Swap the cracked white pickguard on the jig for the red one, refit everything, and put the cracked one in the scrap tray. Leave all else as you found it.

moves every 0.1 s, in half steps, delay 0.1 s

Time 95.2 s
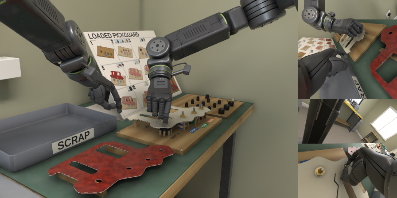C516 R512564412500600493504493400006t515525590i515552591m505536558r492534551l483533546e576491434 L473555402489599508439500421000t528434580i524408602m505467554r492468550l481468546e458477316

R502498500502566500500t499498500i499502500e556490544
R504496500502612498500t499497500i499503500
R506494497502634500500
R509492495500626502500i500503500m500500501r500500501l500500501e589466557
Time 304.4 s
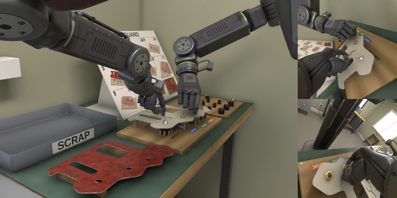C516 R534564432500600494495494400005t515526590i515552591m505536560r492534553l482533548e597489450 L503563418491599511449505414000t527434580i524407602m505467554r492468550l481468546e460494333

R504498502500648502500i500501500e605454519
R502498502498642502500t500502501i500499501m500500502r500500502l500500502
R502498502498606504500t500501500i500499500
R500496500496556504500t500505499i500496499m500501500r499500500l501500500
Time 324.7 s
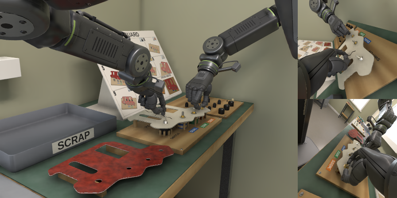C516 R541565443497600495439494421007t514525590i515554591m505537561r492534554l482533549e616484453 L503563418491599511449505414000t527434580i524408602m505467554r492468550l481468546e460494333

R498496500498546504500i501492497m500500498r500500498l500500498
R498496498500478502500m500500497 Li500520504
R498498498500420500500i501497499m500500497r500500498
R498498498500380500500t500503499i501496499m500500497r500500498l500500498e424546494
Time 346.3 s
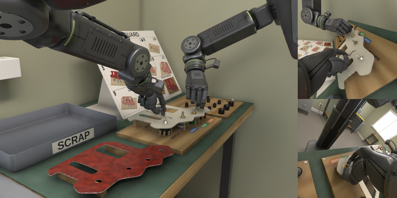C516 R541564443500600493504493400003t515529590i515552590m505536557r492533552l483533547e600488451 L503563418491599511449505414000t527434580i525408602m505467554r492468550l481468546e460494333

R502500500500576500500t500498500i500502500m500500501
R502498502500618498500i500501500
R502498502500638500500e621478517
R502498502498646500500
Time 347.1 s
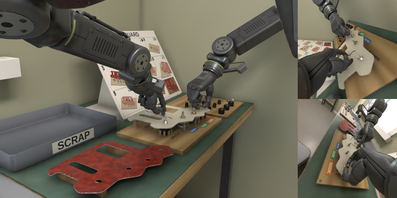C516 R541564443496600496419494441005t515527590i515553591m505536561r492534555l482533549e621481453 L503563418491599511449505414000t527434580i524408602m505467554r492468550l481468546e460494333

R498498496500422500500t501509496i501493496r500500497e460536498
R496498498500380500500i501494497m500500497l501500498
R496500498500362502500t501509496m500500497r499500498l501500498e392538491
R498500496498354502500i501493498r499500498
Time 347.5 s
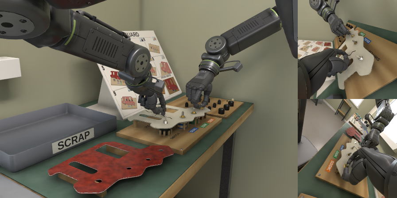C516 R541564443497600495441494420003t514529590i515552590m505536558r492534552l483533547e618484453 L503563418491599511449505414000t527434580i524408602m505467554r492468550l481468546e460494333

R498500496498358502500t501507497i501495498e366514478
R500502496498394500500t500502499i500498499m500500501r500500501l500500501
Rt500499500i500501500
Rt500498500 Li499520505
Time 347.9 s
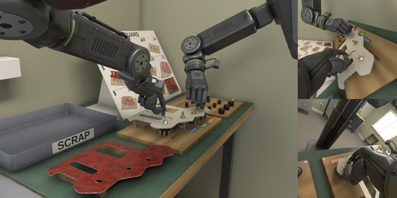C516 R541564443500600493504493400003t514528590i515551590m505536557r492534551l482533547e600488451 L503563418492599511449505414000t527434580i524408602m505467554r492468550l481468546e460494333

Rt500498500i500503500
Rt500497500i499503500
Ri500502500
Rt500497500i500501500m500500501 Li500519504
Ri500501501m500500502r500500502l500500501 Li500520504
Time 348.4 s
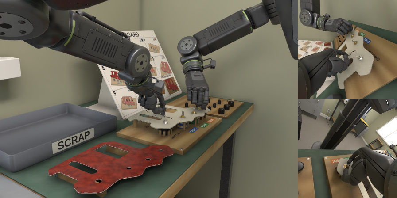C516 R541564442501600493511493401008t514525590i515555590m505536558r492534552l482533547e596488450 L503563417491599511449505414000t527434580i524407602m505467554r492468550l481468546e460494333

R500500500500506500500t501500500m500500504r500500504l500500503 Li500519504
R500498502500544500500i499500501m500500504r500500502l500500501e537492510
R500498502500586500500r500500502l500500502 Li500520504
R500498504500622500500i500499500e608480521
R502496502498640500500t499500500
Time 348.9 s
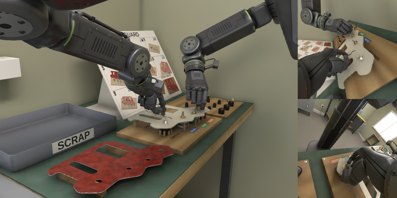C516 R540564443500600494495493400009t515524590i514555591m505536562r492534555l482533549e601487451 L503563417491599511449505414000t527434580i524407602m505467554r492468550l481468546e460494333

R504498502498646500500
R504498502498642502500t499502500i500498500
R500498502498606504500t500504500i500495500
R498498500498554504500t500503500i500497500
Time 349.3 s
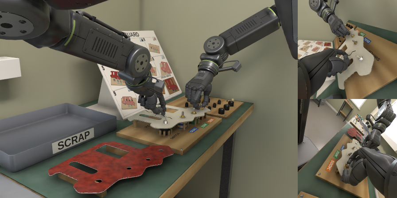C516 R541564443497600496429495430008t514525590i515554591m505536562r492534556l482533550e618483453 L503563418491599511449505414000t527434580i524408602m505467554r492468550l481468546e460494333

R498498496498482504500t501502499i501498499m500500499r500500499l500500499
R498498496500422502500t501504497i501496497m500500498r500500498l500500498
R498498496500382500500t501508496i501493496m500500497r500500497l501500498e422546496
R498498498498362500500t501507497m500500497l501500498
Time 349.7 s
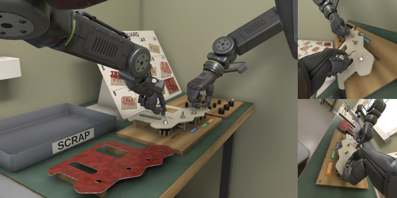C516 R541564443495600496423494437004t515527590i515551591m505536562r492534555l482533549e621483453 L503563418491599511449505414000t527434580i524408602m505467554r492468550l481468546e460494333

R498500498498354500500t501508497i501492497m500500497r500500498l501501498e367526484
R498500498498360502500t501506498i501494498l500500499e366514478
R500502498498396500500t500502499i500498499m500500501r500501500
R500502498498446500500t500499500i500501500r500500501l500500501
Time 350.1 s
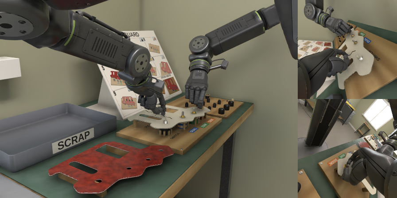C516 R541564443499600493485493401003t514528590i515551590m505536558r492534552l482533547e604488451 L503563418491599511449505414000t527434580i524408602m505467554r492468550l481468546e460494333

R500502500500516498500t500498500i500502500l500500501
R500500502500578498500e567490515
R502498502500620498500
R504496502500640500500e623472519
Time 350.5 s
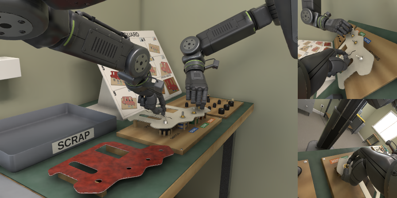C516 R540564443500600493501493400005t514527590i515552590m505536559r492534553l482533548e601488451 L503563418492599511449505414000t527434580i524407602m505467554r492468550l481468546e460494333

R504498502500646500500t500499500i500501500m500500501r500500501l500500501
R502498502498642502500t500503501i500499501m500500503r500500502l500500502e598454506
R502498502498606504500t501502500i500499500
R500498500498556504500t501506498i501495499m500501500r500500499l501500500
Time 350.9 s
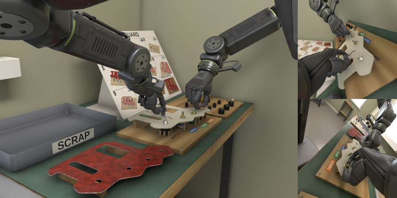C516 R541564443497600496436495423006t514526590i515553591m505536560r492534554l482533549e618483453 L503563418491599511449505414000t527434580i524408602m505467554r492468550l481468546e460494333

R498498498498484504500t501509496i501493497m500500497r500500497l501500498
R496498496500422502500i501493497e460534498
R496498496500380500500t501509496i501493497m500500497r500500498l500500498
R498500498498360500500m500500497r500500498l500500498e388536490
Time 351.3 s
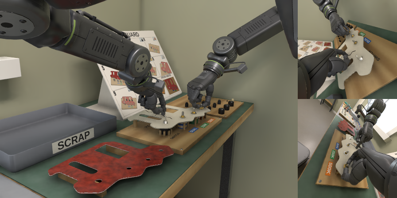C516 R541564443495600496422493437003t514528590i515551591m506536559r492534553l482533548e621483453 L503563418491599511449505414000t527434580i524408602m505467554r492468550l481468546e460494333

R498500498498354500500r500500498
R498500496498360502500t501507497i501494498e366516478
R500500496498396500500t500502499i500498499m500500501r500500501
R500500498498446500500t500499500i500501500l500500501
